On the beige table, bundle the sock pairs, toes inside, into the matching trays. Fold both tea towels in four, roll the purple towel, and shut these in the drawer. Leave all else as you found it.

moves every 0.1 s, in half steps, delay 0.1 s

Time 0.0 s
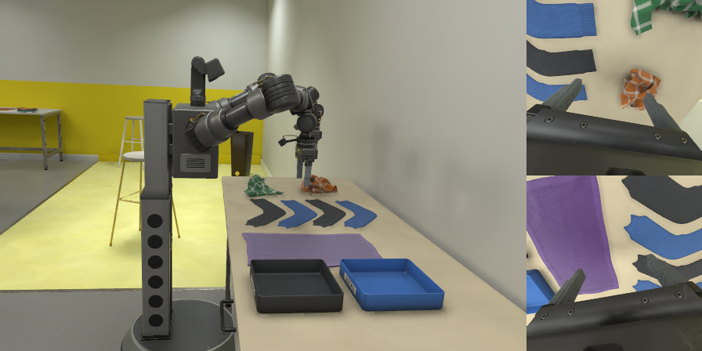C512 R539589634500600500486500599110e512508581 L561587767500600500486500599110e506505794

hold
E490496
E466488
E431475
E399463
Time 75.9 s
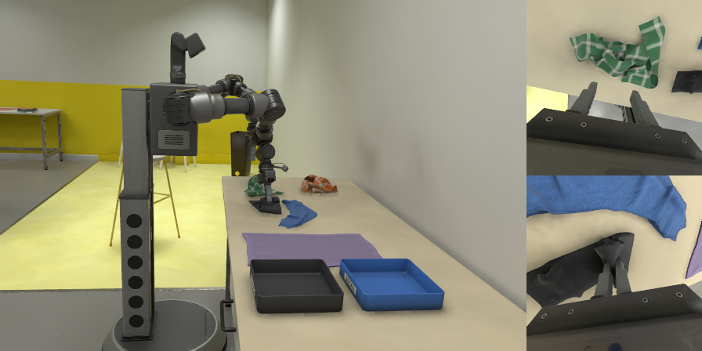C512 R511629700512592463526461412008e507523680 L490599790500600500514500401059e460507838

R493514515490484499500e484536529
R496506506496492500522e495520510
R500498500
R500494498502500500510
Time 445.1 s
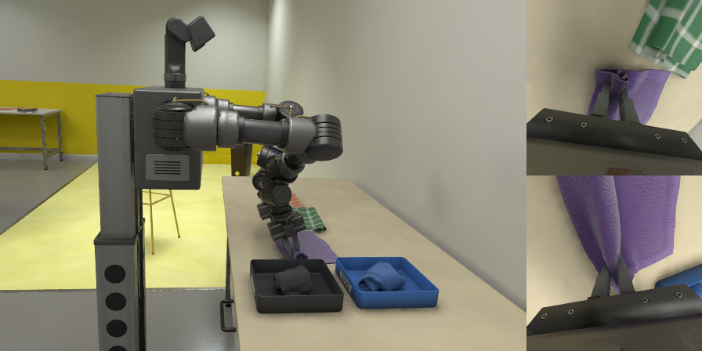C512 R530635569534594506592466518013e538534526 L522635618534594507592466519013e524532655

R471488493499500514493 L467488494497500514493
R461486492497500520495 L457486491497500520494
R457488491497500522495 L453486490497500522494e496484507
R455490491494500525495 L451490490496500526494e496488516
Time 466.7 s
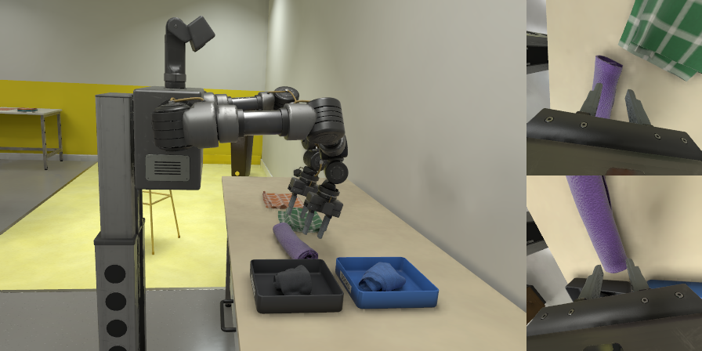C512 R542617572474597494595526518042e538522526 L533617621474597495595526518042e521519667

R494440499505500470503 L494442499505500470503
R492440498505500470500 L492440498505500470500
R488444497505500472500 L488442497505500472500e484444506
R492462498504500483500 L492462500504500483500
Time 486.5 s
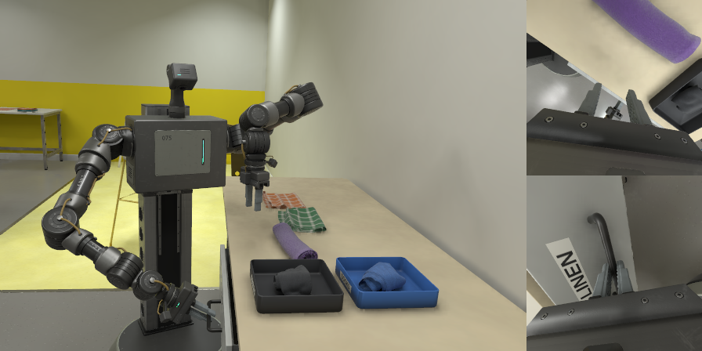C512 R467675540586550511451587494012e353612550 L494602586500600500553500415045e536514629

R429498493
R426498491
R421498491
R417498491
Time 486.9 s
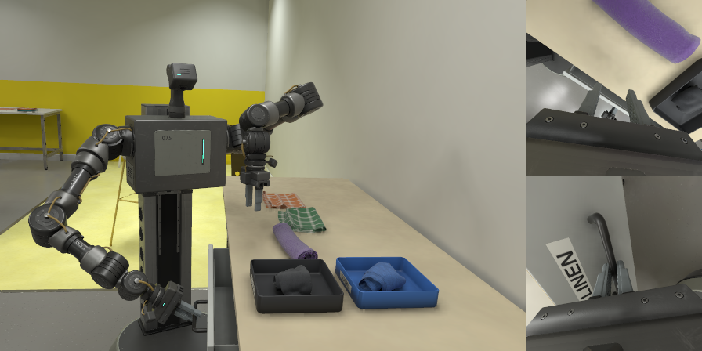C512 R456675539586550511451587494012e344611550 L494602586500600500553500415045e536514629

R411498490
R407498488e431472507
R403498488e431468507
R398498488
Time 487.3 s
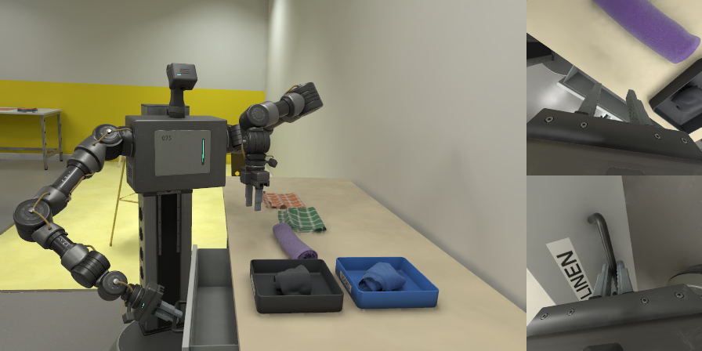C512 R442675537586550511451587494012e333608551 L494602586500600500553500415045e536514629

R393498485
R396498487
R425498488
R461498493
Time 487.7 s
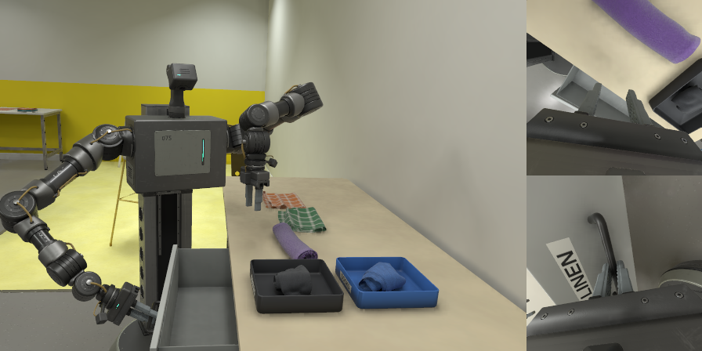C512 R424675535586549511451587494012e320603554 L494602586500600500553500415045e536514629

hold
hold
R478498495499500502504
R463498494
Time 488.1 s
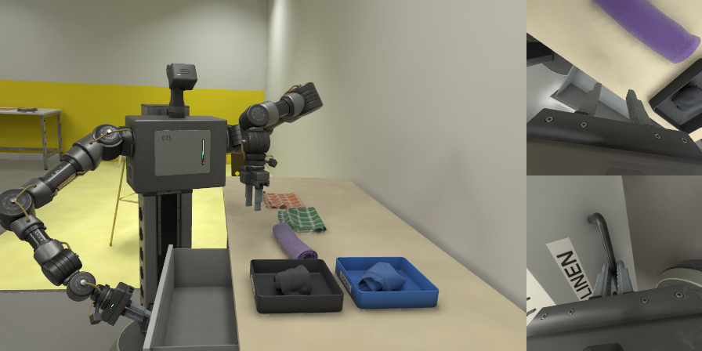C512 R422675535586549511451587494012e318602555 L494602586500600500553500415045e536514629

R452500493
R448500491
R450500492
R450500492
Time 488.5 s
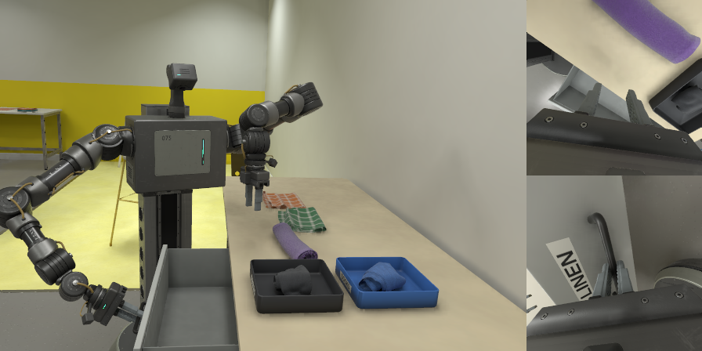C512 R416675534586549511451587494012e315600556 L494602586500600500553500415045e536514629

R450500492
R450500492
R449500494
R452500493
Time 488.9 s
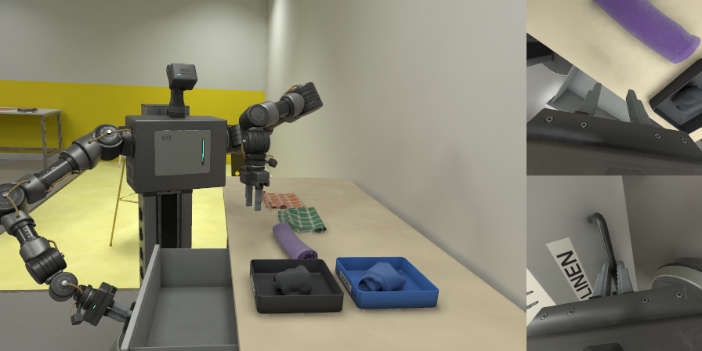C512 R409675533586549511451587494012e311598557 L494602586500600500553500415045e536514629

R463500494499502502500
R475500496
hold
hold
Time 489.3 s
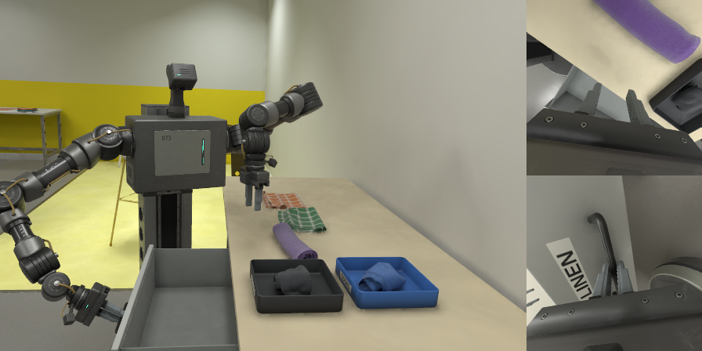C512 R405675533586549511451587494012e309597558 L494602586500600500553500415045e536514629

R477500497
R466500496
R458500494
R458500494
R467500494
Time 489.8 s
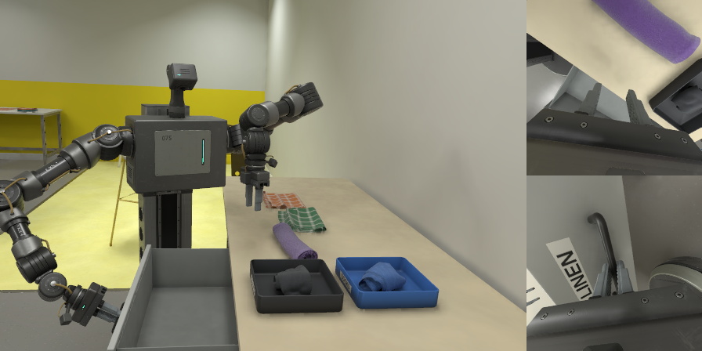C512 R402675532586549511451587494012e307596559 L494602586500600500553500415045e536514629

hold
R486500497
hold
hold
R475500496
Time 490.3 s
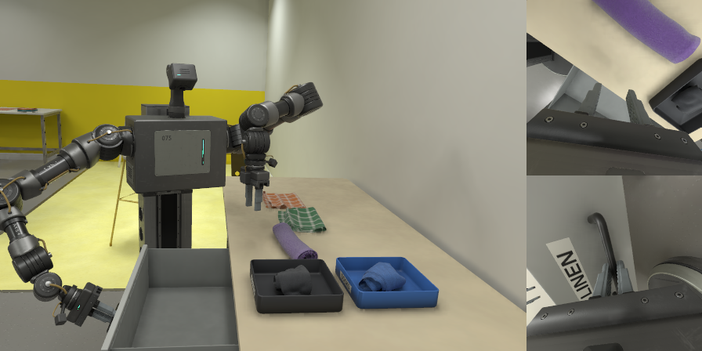C512 R400675532586549511451587494012e306595560 L494602586500600500553500415045e536514629

R464500495
R454500494
R456500493
R464500495
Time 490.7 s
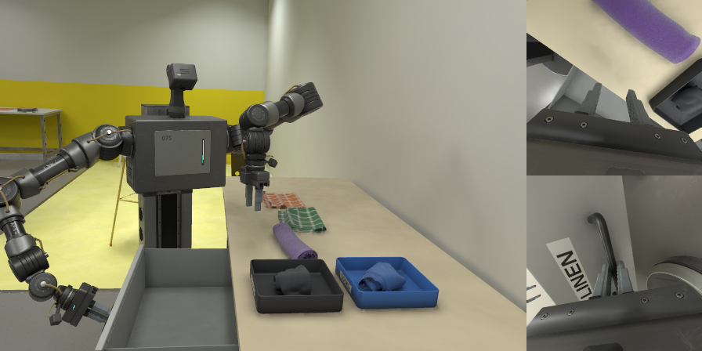C512 R396675532586549511451587494012e304595560 L494602586500600500553500415045e536514629

hold
hold
hold
R475500496
R464500495
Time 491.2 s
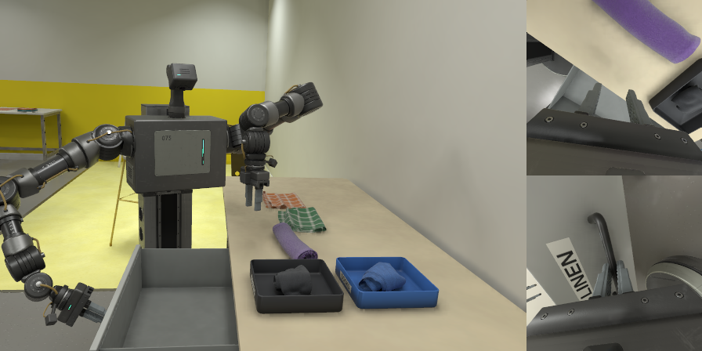C512 R394675531586549511451587494012e303594561 L494602586500600500553500415045e536514629

R454500494
R456500493
R464500495
hold
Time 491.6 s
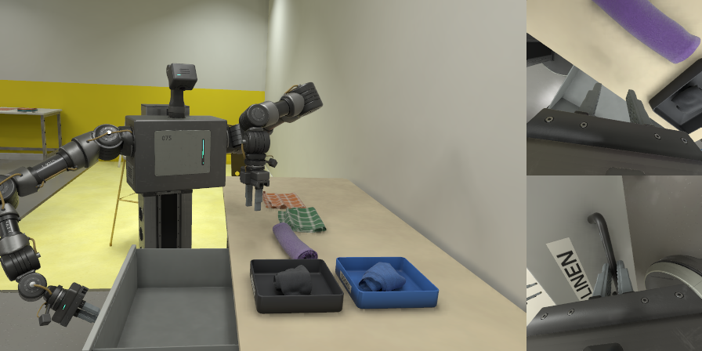C512 R389675531586549511451587494012e302593562 L494602586500600500553500415045e536514629

hold
hold
hold
R492500498
R498500499499500502518
